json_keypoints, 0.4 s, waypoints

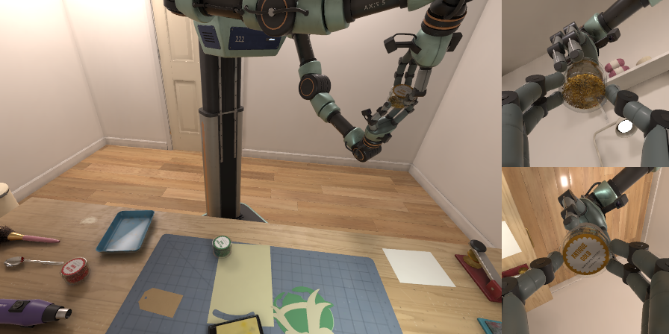R 618 63 430, -24 43 -87, -59 65 48, 46, tips 0 -32 145, 12 33 146, -12 30 146. L 603 77 396, 33 -45 83, -37 -87 -33, 42, tips 0 29 145, 12 -29 146, -12 -30 147. Camera 828 -587 542, -66 55 -51, 62 78 4
{"right": {"points": [646.3, 11.2, 534.4, 637.3, 41.9, 414.1, 598.3, 84.5, 446.0], "thumb": [0.0, -31.9, 145.1], "index": [11.5, 32.6, 146.3], "middle": [-11.5, 29.6, 146.3]}, "left": {"points": [563.8, 130.6, 296.2, 591.6, 49.6, 385.8, 614.3, 103.5, 406.1], "thumb": [0.0, 29.3, 144.9], "index": [11.5, -29.3, 146.2], "middle": [-11.5, -30.1, 146.5]}}

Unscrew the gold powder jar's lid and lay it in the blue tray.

{"right": {"points": [643.9, 12.6, 538.4, 641.4, 66.0, 427.9, 591.5, 61.9, 439.0], "thumb": [0.0, -0.5, 133.8], "index": [11.5, 4.9, 138.2], "middle": [-11.5, 6.0, 138.5]}, "left": {"points": [563.4, 130.8, 295.8, 593.8, 55.9, 387.6, 611.1, 96.7, 403.1], "thumb": [0.0, -2.6, 132.3], "index": [11.5, -4.4, 138.5], "middle": [-11.5, -4.1, 138.6]}}
